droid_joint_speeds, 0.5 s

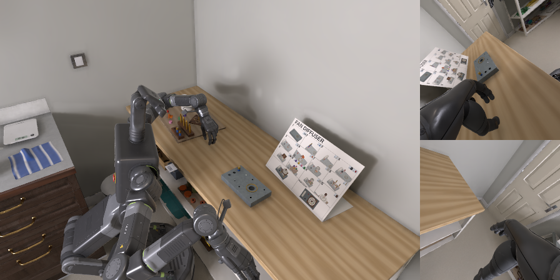R joints 119 112 -73 114 -109 96 -140, 300 -603 182, 0 0 -100, 70 -71 0, 96, tips 15 -12 123, 21 106 124, 4 106 125, -13 107 122, -28 104 102. L joints 87 63 -60 120 102 -72 -15, 423 176 109, 1 0 -100, -33 94 0, 38, tips 15 -20 124, 24 -73 126, 7 -73 125, -10 -40 66, -21 -39 60. Torso joints 167. Base. Camera 90 -1040 1033, 22 78 -59, 96 -28 -1

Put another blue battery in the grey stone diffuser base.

[0.00, 0.00, 0.00, 0.00, 0.00, 0.00, 0.00, 0.00, 0.000, 0.000, 0.000, 0.000, 0.000, 0.000, 0.000, 0.000, 0.000, 0.000, 0.000, 0.000, 0.000, 0.000, 0.000, -0.12, 1.16, 0.10, 0.36, 0.24, 0.30, 0.07, 0.61, 0.000, 0.000, 0.000, 0.000, 0.000, 0.000, 0.000, 0.000, 0.000, 0.000, 0.000, 0.000, 0.000, 0.000, 0.000, -0.001, 0.000, 0.000, 0.000]
